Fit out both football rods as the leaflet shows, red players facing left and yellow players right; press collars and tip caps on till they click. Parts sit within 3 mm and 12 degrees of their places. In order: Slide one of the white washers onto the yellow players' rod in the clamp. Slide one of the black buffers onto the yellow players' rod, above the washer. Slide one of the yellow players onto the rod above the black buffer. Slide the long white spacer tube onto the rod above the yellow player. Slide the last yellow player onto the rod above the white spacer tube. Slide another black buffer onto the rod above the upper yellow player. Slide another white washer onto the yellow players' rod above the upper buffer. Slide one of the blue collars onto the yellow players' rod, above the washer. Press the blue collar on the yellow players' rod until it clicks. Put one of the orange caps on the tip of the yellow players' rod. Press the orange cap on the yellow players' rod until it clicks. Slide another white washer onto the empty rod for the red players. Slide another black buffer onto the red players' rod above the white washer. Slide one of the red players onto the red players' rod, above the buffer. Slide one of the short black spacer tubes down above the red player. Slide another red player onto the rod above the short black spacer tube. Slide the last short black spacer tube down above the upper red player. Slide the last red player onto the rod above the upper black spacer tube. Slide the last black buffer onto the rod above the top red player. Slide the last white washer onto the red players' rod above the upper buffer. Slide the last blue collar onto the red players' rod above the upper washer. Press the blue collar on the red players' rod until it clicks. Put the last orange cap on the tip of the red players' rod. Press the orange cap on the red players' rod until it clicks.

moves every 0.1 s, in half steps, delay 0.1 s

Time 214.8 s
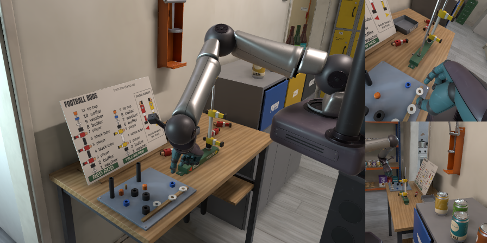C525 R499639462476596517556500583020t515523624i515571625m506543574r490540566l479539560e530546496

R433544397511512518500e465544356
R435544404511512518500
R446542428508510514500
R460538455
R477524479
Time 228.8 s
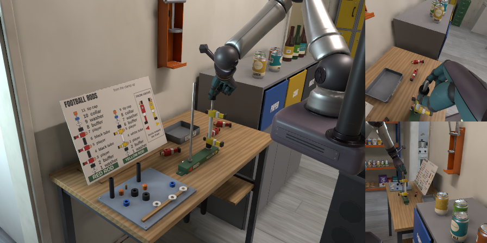C525 R535604536466590528564500577009t516530624i516562625m506545563r490543556l478541551e598504530

R502552499
R502530499
hold
hold
hold
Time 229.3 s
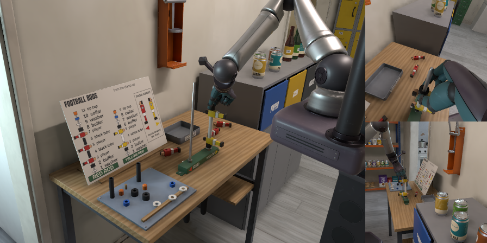C525 R535613536466590528564500577009t516530624i516562625m506545563r490543556l478541551e592511534

R501500498
hold
Rt501510497i501490497
Rt500503499i500496499
Rt500499500i500501500
R502500499t500497500i500503500
Rt500495500i500504500
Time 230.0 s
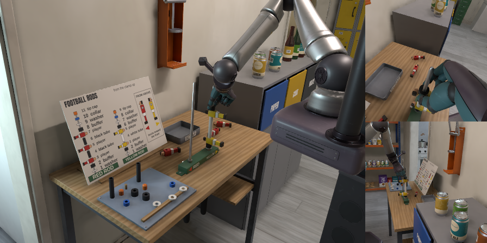C525 R535613536466590528564500577011t516528624i516564626m506545563r490543556l478541551e592511534

Rt500492500i500508500m500498503r500500503l500500503
Rt500495500m500499508r500499504l500499503
Ri500504500m500499509r500498507l501498506
Rt499500500r500499504l500499503
Rm500500504r500501503l500500503
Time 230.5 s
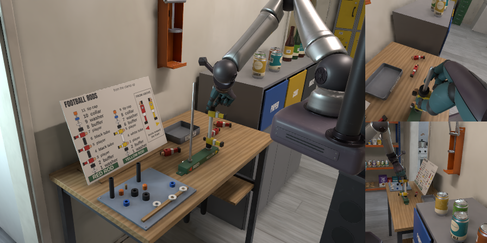C525 R535614536466590528564500577021t516522624i516572626m506543571r490541562l478540556e592511534

R503496497r500500502l500500502
R509484493r500500502
R514470490
R520462484r500499501l501500501
R524464474500496500500r500499501
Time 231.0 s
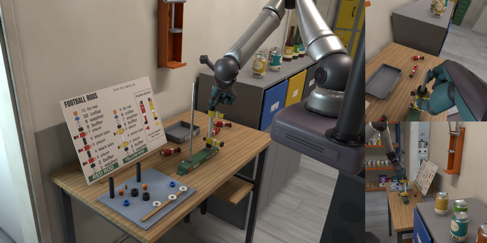C525 R536611535466590528564500577021t515522624i516572626m506543574r490541565l478540558e593510533

R519478457500490500500
R510494441500480500500r500500501l500499501
R496514420500470500500e465510500
R485532404500462500500e439528505
R477546396500456500500e416542505
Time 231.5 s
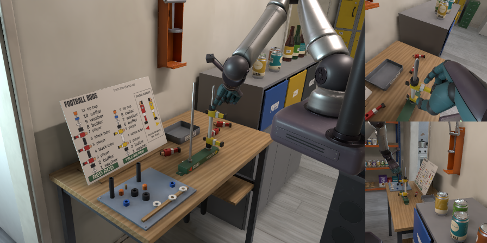C525 R537609524463590524554500584021t515522624i516572626m506543574r490540566l479539560e594505530

R470554396499454498500e402552501
R461562401500452500500
R453570407500452500500
R443578418500452500500
R439584426500452500500
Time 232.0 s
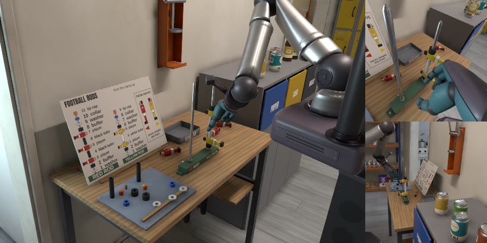C525 R529621504458590511524500597021t515522624i516572626m506543574r490540566l479539560e574516530

R440584428500454500500e414580483
R446582426498452501500
R457574421498452501500
R467568416500452500500
R475566413501454502500
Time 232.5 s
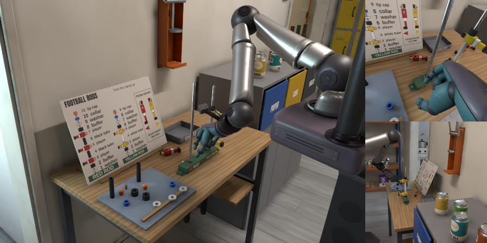C525 R517638488457590496490500599021t515522624i516572626m506543574r490540566l479539560e556532526

R480564416501458502500
R483556432499468502500
R485546454498480501500
R491530476
R495514489500496500500
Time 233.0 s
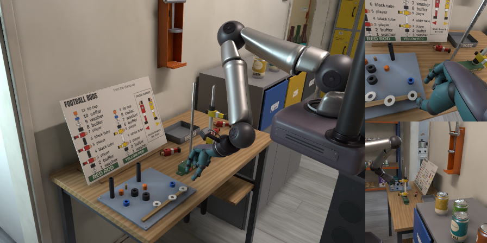C525 R512650473459590485467500594021t515522624i516572626m506543574r490540566l479539560e544544518

R501504496
hold
hold
R498510501
R493522498
R484542496
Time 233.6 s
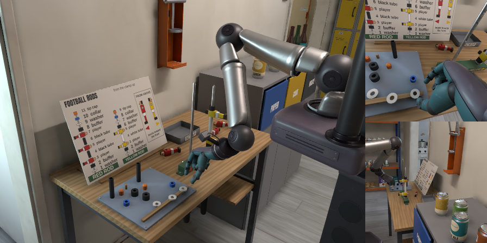C525 R511652472459590485466500594021t515522624i516572626m506543574r490540566l479539560e542546517

R477552494e488552493
R479552493e487550491
R484542494
R491526496
hold
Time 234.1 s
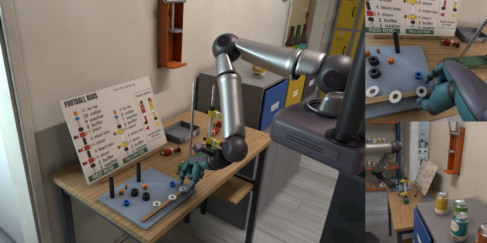C525 R507661471459590485466500594021t515522624i516572626m506543574r490540566l479539560e540554515

hold
hold
Rt500505500i499494500
hold
Rt500505500i500494500
Rt500504500i501493500
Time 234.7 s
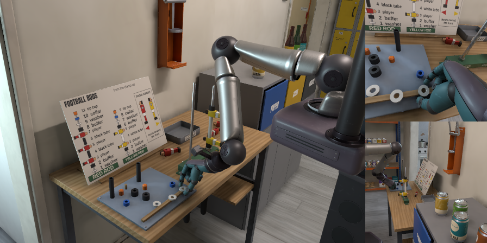C525 R506663471459590485466500594016t515525624i515568626m506543574r490540566l479539560e539556515

Rt500504500i501493500
Rt500502500
Rt500504499i500495498r500500499l500500499
Rt500509498i501491497m500500497r500500497l501500497
R502496499t500507498i500494498
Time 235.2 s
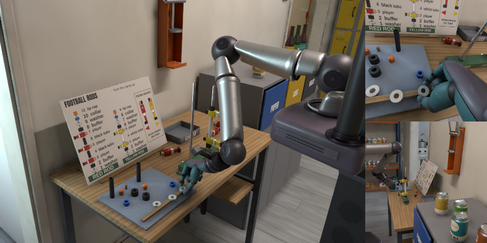C525 R506663471459590485466500594011t515527625i515564626m506543574r490540566l478539560e539556515

R505482503t500505499i500496499m500500497r500500497l501501497
R507464509500504500500m500500497r500500497
R515436523501512502500i501496499m500500497
R524416539501520502500r500501498l500501499
R537404556499530502500
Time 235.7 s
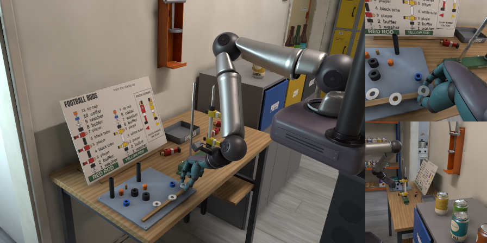C525 R507658473459590486468500595011t515527625i515563626m507543569r490540561l479540556e541551516

R545400570499536502500
R549400577499542502500e570420549
R548400580501544502500t501506498i501494498m500501499l500500499e578418546
R548400580501544502500t501507498i501493498m500501498r500501498e584416540
R546400580501544502500t501508498i501492498m500500497l500500498e590412532
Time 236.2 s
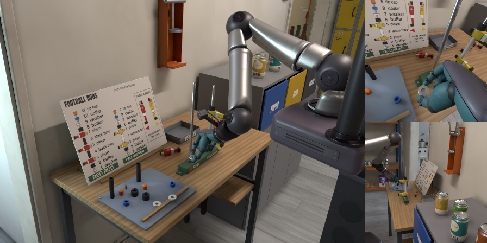C525 R515638487455589496493500600011t515527624i516563626m507544568r490541560l479541555e553535525

R546400580500544500500t501509498m500500497r500501498l500501498e598408524
R544398581500542500500m500500497r499501498l500501498e606408515
R543398579502542499500m500501498r499501498e609408508
R542398580502542499500i501491497l500500499e612410499
R543398579500540500500e618414489
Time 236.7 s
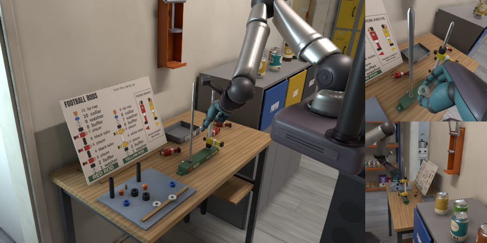C525 R525617504456589510523500597011t515528624i516563626m507544564r490543557l478542552e574516530

R543398579499540498500e622418482
R545398579499538498500e621426473
R545400577499538498500e618434468
R542406575499536498500e605446466
R535418571499532498500
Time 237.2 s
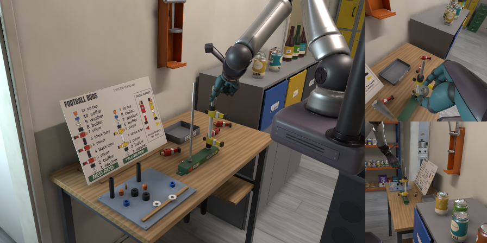C525 R534596521461589522550500587011t515528624i516563625m507545563r489543557l478541551e599499526

R521442560499524498500t501507498i501493498
R509466545500516500500t501505499i500495499m500500501
R501484527t501504499i500496499m500499502r500499502l501500502
R501494512m500499503l501499502
Rm500499503r500499503l501499502
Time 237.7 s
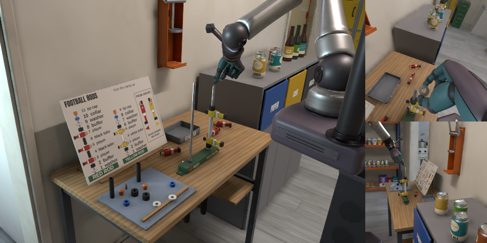C525 R538585533466590527563500577012t516528624i515564625m507545564r490543557l478541552e610494521

hold
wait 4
R501500498
hold
hold
hold
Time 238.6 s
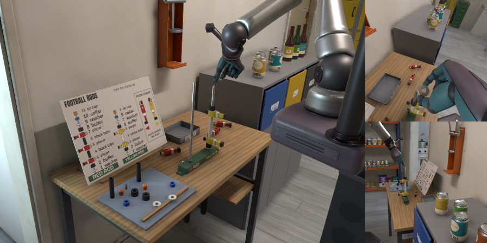C525 R538585533466590528564500577011t516528624i515564625m507544567r490542560l479540554e610494521

R497502503
R490506509
R483510513
R484514515
R487518512
R493520506
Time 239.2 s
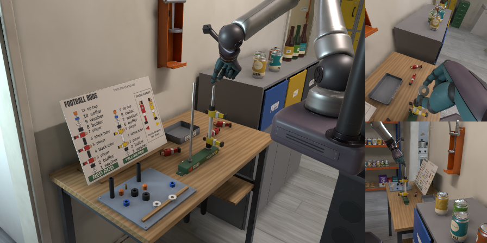C525 R536587535466590528564500577011t516528624i515564625m507544567r490542560l479540554e608496523

R499524502
R500526500
R502532499t499504499m500500501l500500501
R502536499
R502548499e474532524
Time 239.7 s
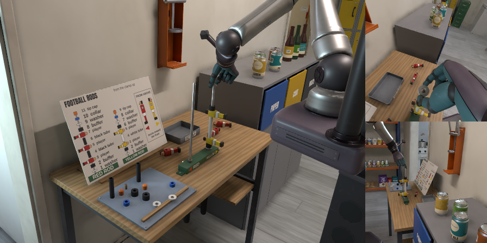C525 R534592536466590528564500577011t516528624i515564625m507543567r490542560l479540554e604499526

R501560498e465540531
R501574498e458550535
R501580498e454554534
R501570498
R501550498
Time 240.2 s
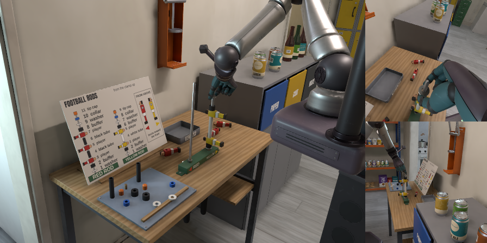C525 R534605536466590528564500577011t514528624i515564625m507543568r490542560l478540555e597507532

R501528498
hold
hold
hold
hold
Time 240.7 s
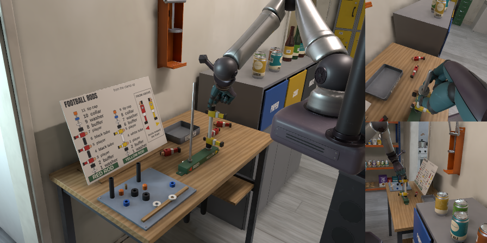C525 R535611536466590528564500577011t514528624i515564625m507543568r490542560l478540555e594511534

Rt501502500i501496499
Rt500501500i500498500
Rt500499500i500501500
Rt500497500i500503500
Rt500495500i500504500
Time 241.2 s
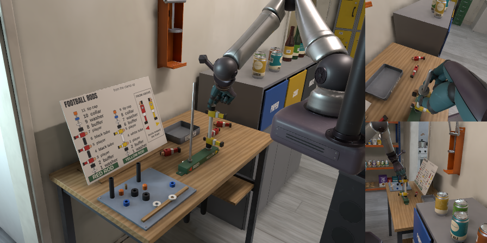C525 R534611536466590528564500577012t515528624i515566626m507543568r490542560l478540555e594511534

Rt500497500
Ri500503500m500500502r500499501l500500501
Rt500499500m500499503r500500502l501499502
Rm500499503r500500502l501499503
Rm499500502r500500502
R504496499m499501503r500500502l500500502
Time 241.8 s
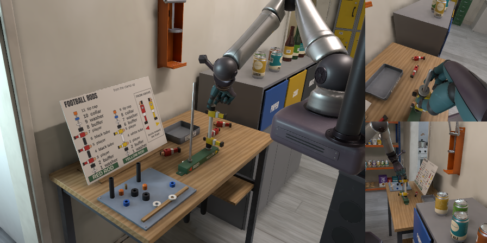C525 R534611536466590528564500577018t514523624i515571626m507543571r490541562l479539557e594511534

R509484495m500500502r500500502l500500502
R516470489m500500502r500500502
R522462481
R523464471500498500500m500501501r500499501
R514484454499494498500
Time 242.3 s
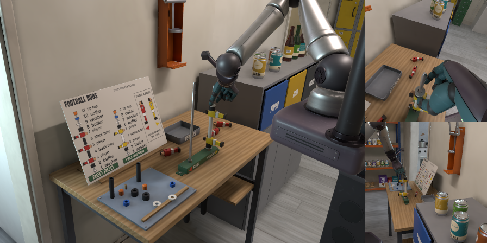C525 R537607534466590528564500577019t514523624i515571626m506543574r490541565l478539559e596508533

R499508438499488498500r500499501
R479538421499482498500e427536506
R465560408499478498500e396558509
R457576402498474499500e378574504
R451582402498472499500e374580495
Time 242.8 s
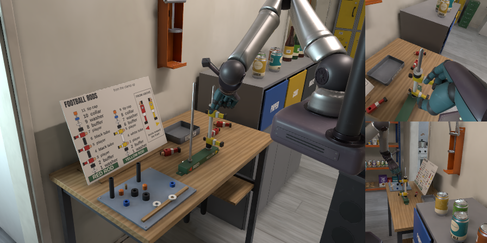C525 R534612520464590524555500584019t514523624i515571626m506544574r490540566l478539559e588510532

R446588407499470498500e373586484
R442590415499468498500e380590474
R438590416500466500500e389586467
R436586414501462502500e399582458
R435580411501458502500
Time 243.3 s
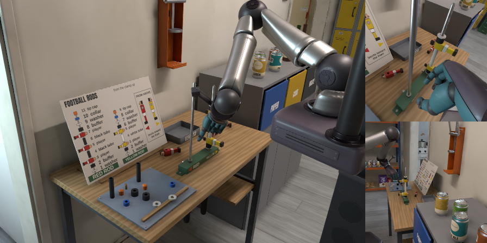C525 R521631501461591515535500594019t514523624i515571626m506544574r490540566l478539559e562528529

R436576406501456504500
R436572408499456504500
R440570415499460502500
R450562435499470502500
R465550458501480502500
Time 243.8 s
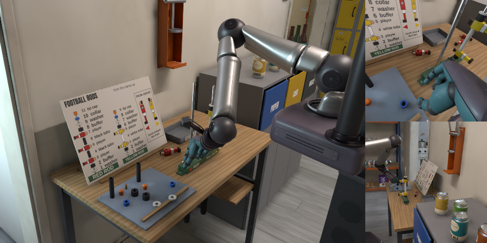C525 R507646483457590503506500600019t514523624i515571626m506544574r490540566l478539559e544542518

R479530479
R491514492
R499504496498498501500
R502500499
hold
